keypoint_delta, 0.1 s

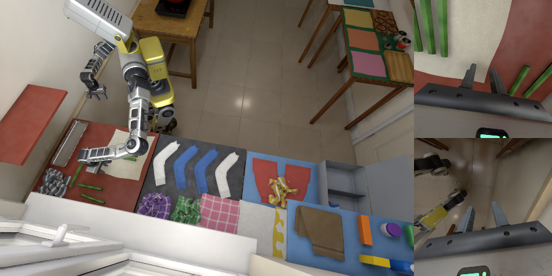R -704 1146 854, 0 100 0, -99 0 -17, 39. L -585 1153 354, 0 100 0, -20 0 -98, 31. Base. Camera 1980, 2 90 44, 100 -2 0

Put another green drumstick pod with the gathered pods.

R500500500 L474501465499499499499499499 B500500500
